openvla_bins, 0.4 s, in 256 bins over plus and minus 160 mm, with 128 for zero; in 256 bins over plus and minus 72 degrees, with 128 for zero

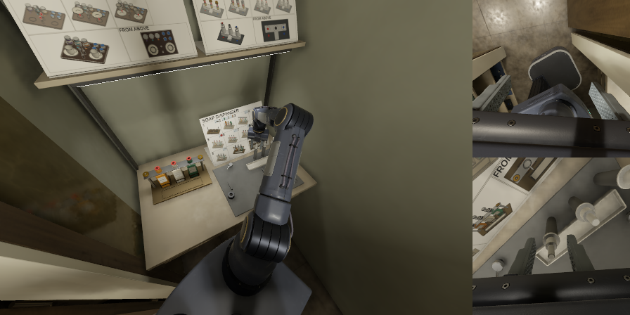R 121 -66 942, 0 66 75, 98 15 -13, 43. L -411 418 148, 0 66 75, -19 -74 65, 110. Base. Head -45 48. Camera 779, 0 -66 -75

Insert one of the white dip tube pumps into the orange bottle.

128 128 128 128 128 128 0 128 128 128 128 128 128 255 128 128 128 128 128
